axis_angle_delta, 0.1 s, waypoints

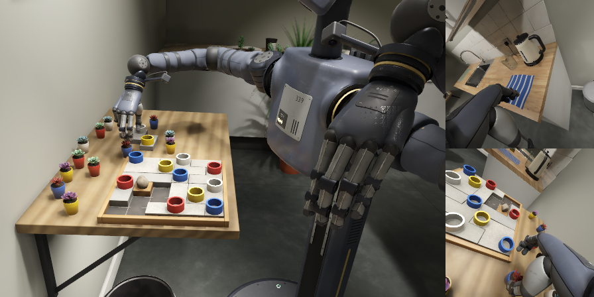R 467 -370 956, -1 0 -100, 53 84 -1, 60, tips 15 9 124, 24 84 125, 7 85 125, -10 40 66, -22 39 59. L 316 412 1190, 0 0 -100, -90 -44 0, 96, tips 15 12 123, 21 -106 124, 4 -106 125, -13 -107 122, -28 -104 102. Camera 591 691 1410, -35 -83 -43, -93 36 6

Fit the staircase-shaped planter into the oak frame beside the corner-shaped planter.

right position: -1.4 -5.0 -0.1; rotation: -0.01 0.00 1.00 7.8; thumb: 0.0 0.0 0.0; index: 0.0 0.0 0.0; middle: 0.0 -0.1 -0.1; ring: 0.0 0.0 0.0; little: 0.0 0.0 0.0
left position: 0.0 0.0 0.0
